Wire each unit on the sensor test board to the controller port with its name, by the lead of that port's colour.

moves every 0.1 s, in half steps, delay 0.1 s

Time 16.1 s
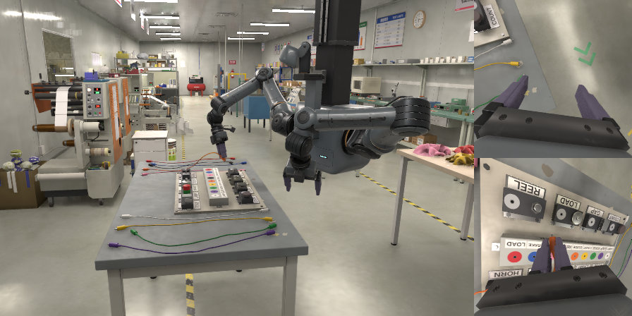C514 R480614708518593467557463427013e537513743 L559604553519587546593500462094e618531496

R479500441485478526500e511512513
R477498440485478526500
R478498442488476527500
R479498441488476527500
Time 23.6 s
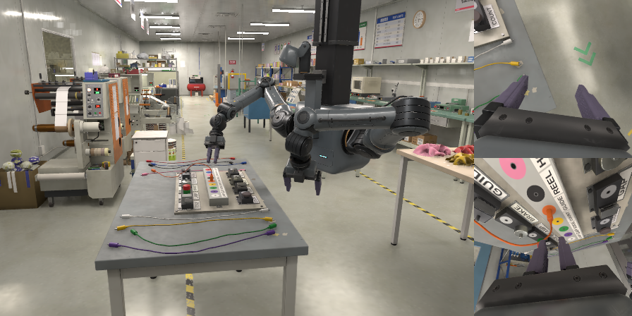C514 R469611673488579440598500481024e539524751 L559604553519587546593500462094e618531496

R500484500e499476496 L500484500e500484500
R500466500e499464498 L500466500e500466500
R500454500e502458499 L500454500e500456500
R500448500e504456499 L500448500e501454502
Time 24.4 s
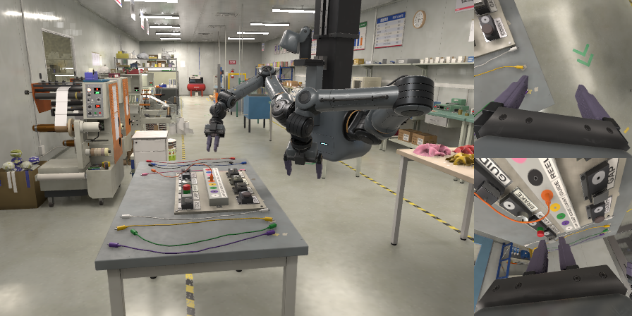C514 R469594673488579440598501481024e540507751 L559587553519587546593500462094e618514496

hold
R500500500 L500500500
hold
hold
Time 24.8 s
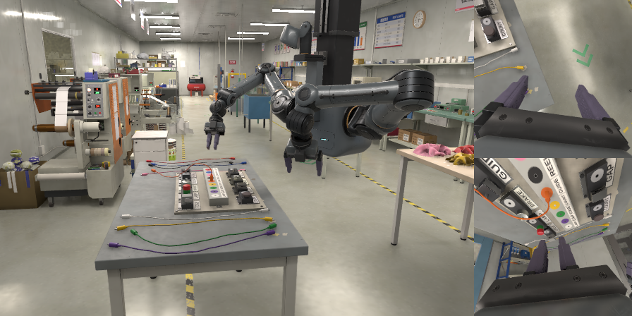C514 R469593673488579440598500481024e539506751 L559586553519587546593500462094e618513496

hold
B502499504
B510494517
B520488535
B528483549
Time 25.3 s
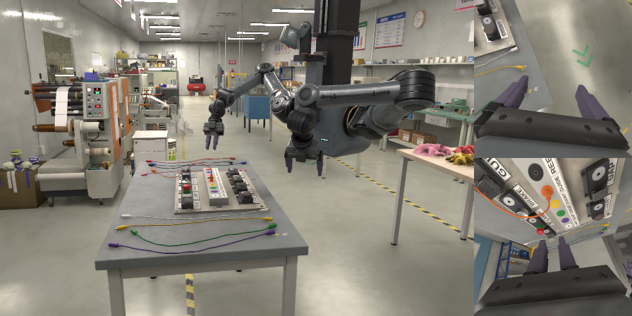C514 R465593669490579439599500485024e528506747 L560587552518587547594500465094e620513497

B531481554
B528482550
B521487538
B511494520
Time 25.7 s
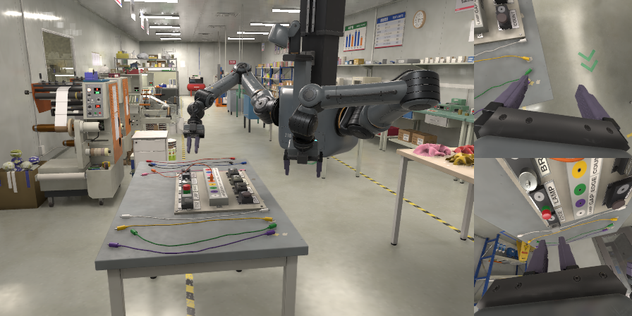C514 R444593646500579438600501500024e497506735 L556586545510587549598500480094e626513501

hold
hold
hold
hold
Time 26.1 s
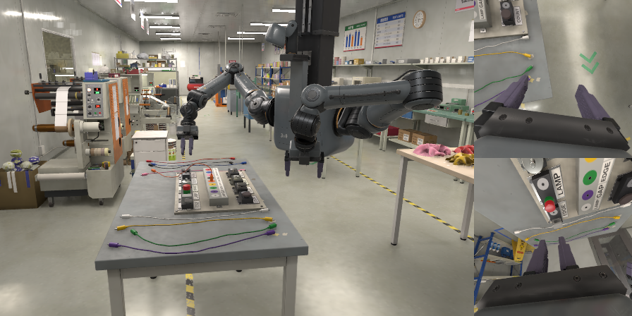C514 R443593643501579438600500502024e496506734 L557586545509587549598500482094e626513501

hold
hold
hold
R494502503500500502500
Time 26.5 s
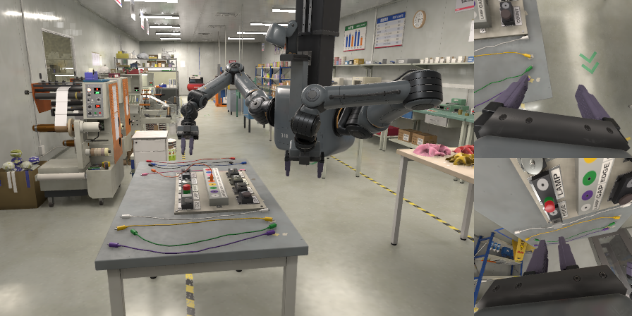C514 R443593643501579438600500502024e496506734 L557586545509587549598500482094e626513501

R479508510503500508500
R454518522507500515500
R425530539512500525500e479508494
R399540558519500534500e473514494
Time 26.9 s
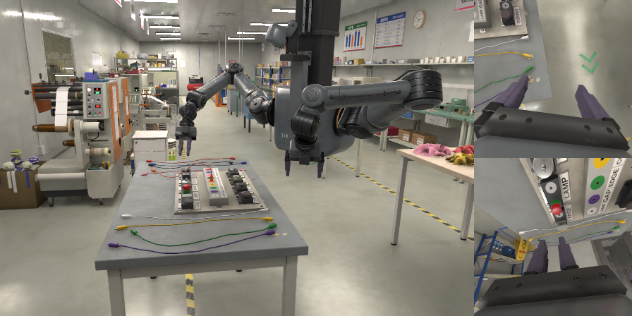C514 R436596647494581441600509503024e493506733 L557586545509587549598500482094e626513501

R381548582530500541500e469516493
R372554607540498544500e465518489
R368556629551494545500e463520487
R372556653560492542500e460522486
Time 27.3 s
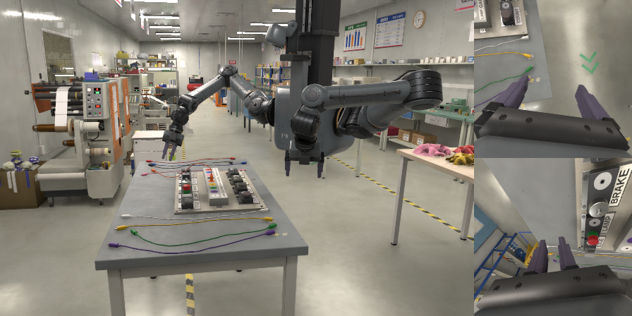C514 R409607667469587462592538511024e485511730 L557586545509587549598500482094e626513501

R384554674570490538500e461528488
R401546686577488531500e463530487
R422534690580486520500e465532487
R441520684582488512500e469532489
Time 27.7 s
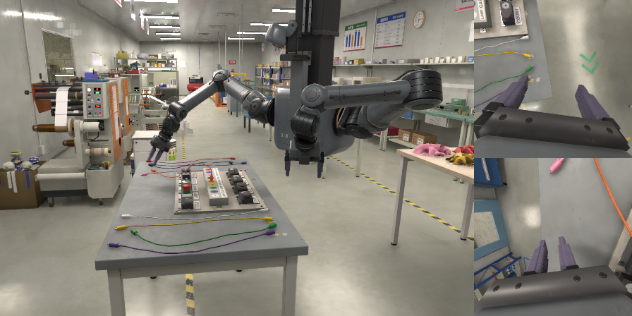C514 R385618705448585505578545542024e477517728 L557586545509587549598500482094e626513501

R462508670577490507500e473530491
R478500651570492499500e479530494
R488492624560494494500e483524494
R495490593548496493500e487520495
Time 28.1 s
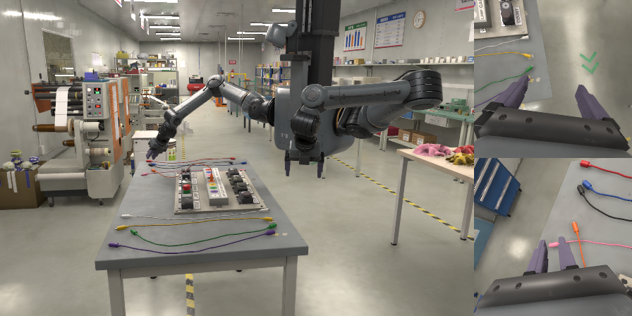C514 R378620741444570544573516566024e472523726 L557586545509587549598500482094e626513501

R498492562534498495500
R501496530518498498500
hold
R500498502
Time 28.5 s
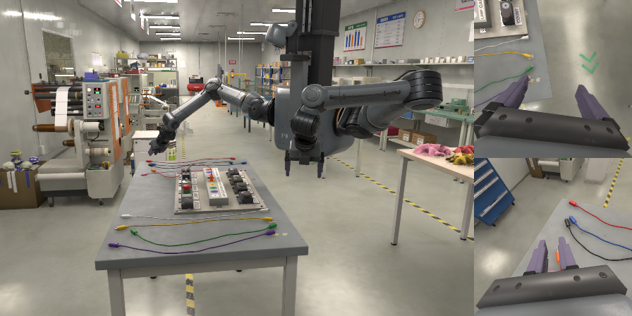C514 R377618752445561557572500570024e471525725 L557586545509587549598500482094e626513501

hold
R498500500
R500500498500500500509
hold
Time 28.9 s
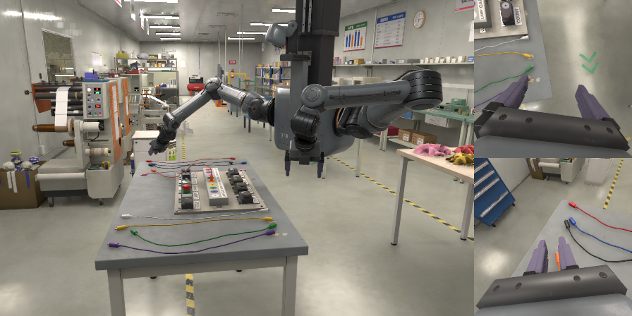C514 R377618752445561557572500569024e471525725 L557586545509587549598500482094e626513501

R500504500502502502500
R498514502505502506500
R500530500507500505500
R500548500507500505500
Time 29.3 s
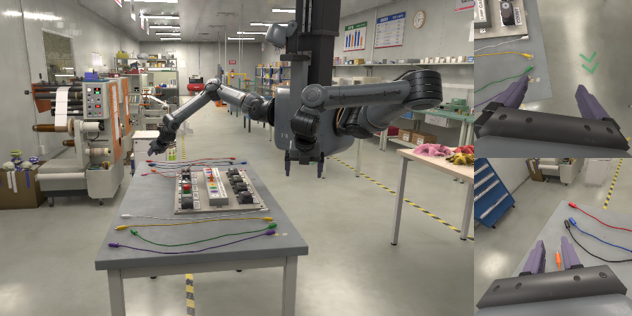C514 R377620752444559559573500569033e470528725 L557586545509587549598500482094e626513501

R500560500505500506500
R500564500505500506500
R500556500504500504500
R500540500502500502500
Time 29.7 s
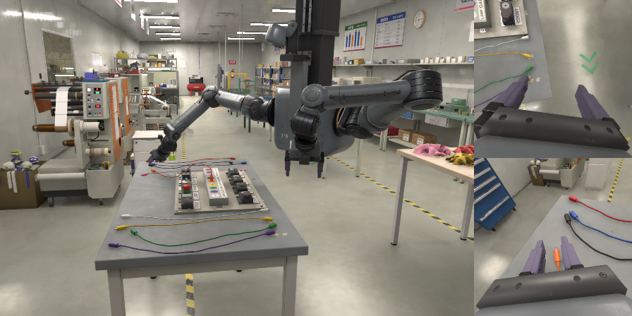C514 R377633752442554561573500569033e467539724 L557586545509587549598500482094e626513501

R500522500
hold
R500502500
hold
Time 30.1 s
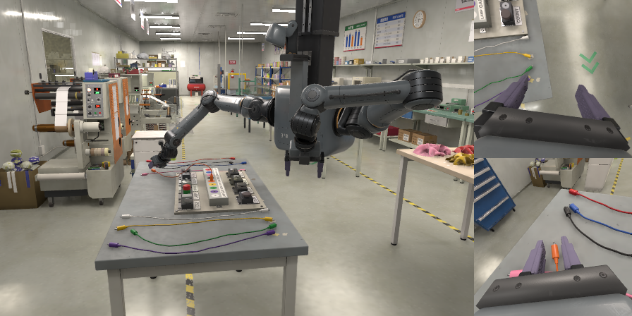C514 R377638752442553561573500569033e466541724 L557586545509587549598500482094e626513501

hold
R502514496
R504528496502500502500
R504528496
R502518500
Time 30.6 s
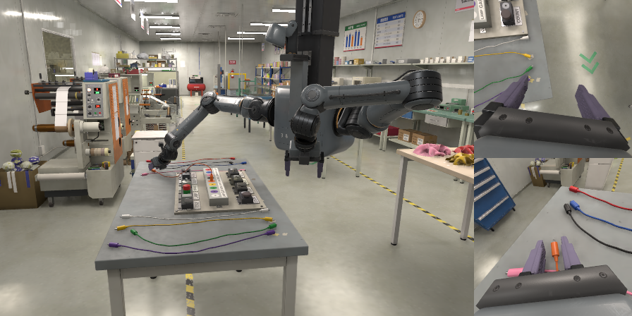C514 R378642752442553562573500569033e466545724 L557586545509587549598500482094e626513501

R500508500
hold
hold
hold
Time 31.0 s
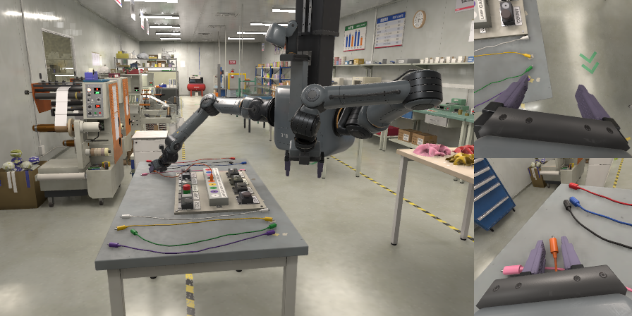C514 R378643751441552562573500569033e466546724 L557586545509587549598500482094e626513501

R500502502500500500467
hold
hold
hold
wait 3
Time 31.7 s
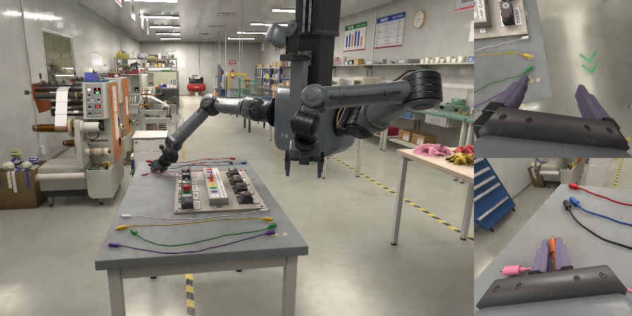C514 R378643752441552562573500569013e466546724 L557586545509587549598500482094e626513501

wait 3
R500498500
R502492498498498498500
R503480494493494493500
R509470487487490487500
R516458480482486482500
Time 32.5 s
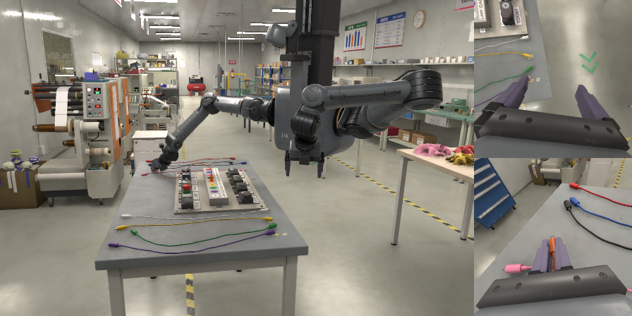C514 R378640750441557558570500571013e467538724 L557586545509587549598500482094e626513501

R524450474480482478500
R529444467480480476500
R534438461479480474500
R540436456481480474500
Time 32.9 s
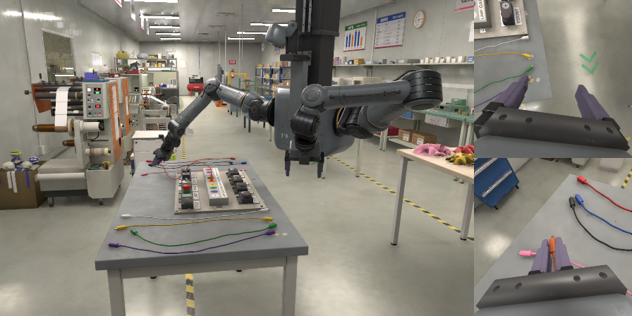C514 R384628744445573541560500580013e473518724 L557586545509587549598500482094e626513501

R542438456481480472500
R542446456483480471500
R542454456483480471500
R544466456485480471500
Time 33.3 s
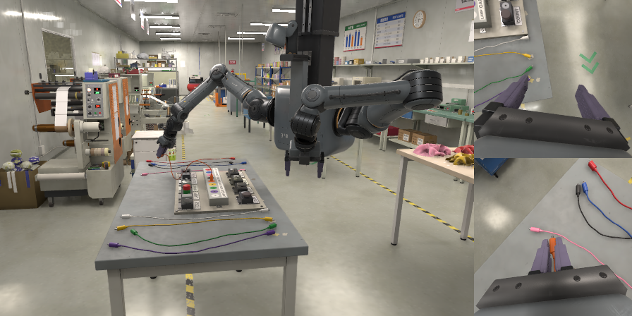C514 R393616734457588523547500588013e481504723 L557586545509587549598500482094e626513501

R544476456485480469500
R544488456487480469500
R544496458489482469500
R544500458489482469500
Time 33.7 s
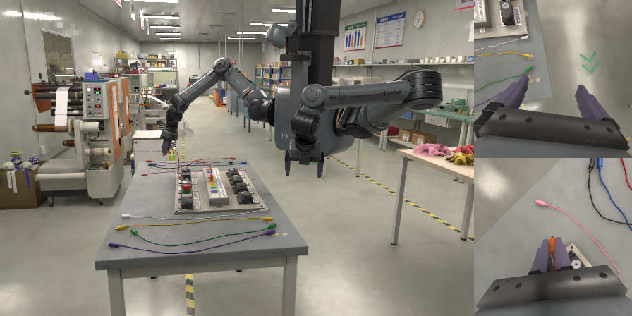C514 R403611725476597508533500594013e482499720 L557586545509587549598500482094e626513501

R544500460491480469500
R544502460493480469500
R546502459493480469500
R546500459493480469500
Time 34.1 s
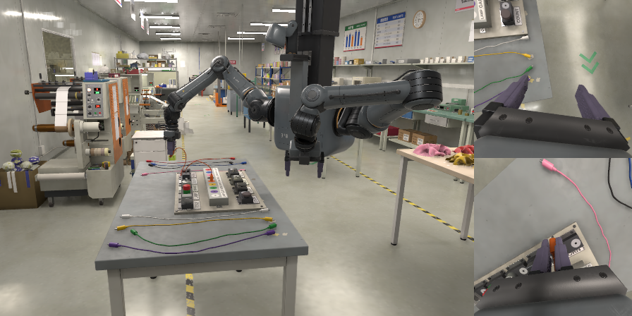C514 R413611715499600500519500598013e478498715 L557586545509587549598500482094e626513501

R545498462495480468500
R543498464497482468500
R543498466499482468500
R538500472499480468500
